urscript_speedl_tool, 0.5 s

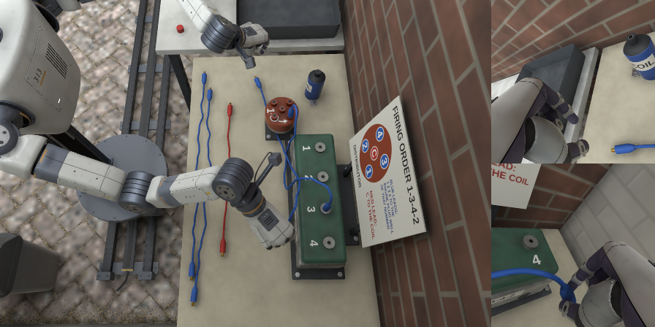R 59 837 138, 13 99 -9, 67 -15 -73, 4, tips 15 33 124, 16 59 125, 7 45 62, -10 43 56, -22 42 51. L 7 854 690, 3 99 15, -78 12 -61, 12, tips 15 -28 124, 15 -66 126, 6 -44 74, -10 -40 66, -22 -39 59. Base. Camera 1031, -3 93 36, 100 3 0

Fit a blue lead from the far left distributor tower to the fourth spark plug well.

speedl(in_tool([0.000, 0.000, 0.000, 0.00, 0.00, 0.00]), a=5) # right
rq_move(255) # right
set_thumb([0.000, 0.000, 0.000]) # right
set_index([0.000, 0.000, 0.000]) # right
set_middle([0.000, 0.000, 0.000]) # right
set_ring([0.000, 0.000, 0.000]) # right
set_little([0.000, 0.000, 0.000]) # right
speedl(in_tool([0.005, -0.001, 0.096, 0.07, -0.78, 0.41]), a=5) # left
rq_move(209) # left
set_thumb([0.000, 0.002, 0.000]) # left
set_index([0.000, 0.000, 0.000]) # left
set_middle([0.000, 0.000, 0.000]) # left
set_ring([0.000, 0.000, 0.000]) # left
set_little([0.000, 0.000, 0.000]) # left
set_base([0.000, 0.000, 0.000])
